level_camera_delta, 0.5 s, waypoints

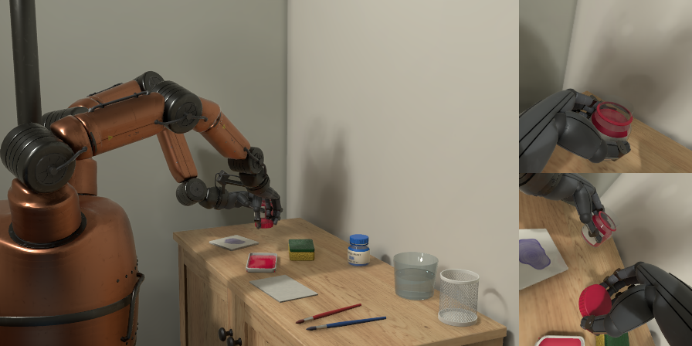R 13 531 1958, 0 100 1, 54 -1 84, 39, tips 13 10 105, 17 63 105, 3 62 105, -11 55 102. L 11 529 2096, 89 38 -24, -26 1 -96, 49, tips 14 -12 105, 17 -74 107, 2 -72 106, -11 -72 102. Camera 618, 0 20 98, 100 0 0

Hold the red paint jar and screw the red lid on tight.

R466382452500470500485t501524495i499485496m501491498r500500500 L461476368500547500485t498480496i500503500m501514498r500503500
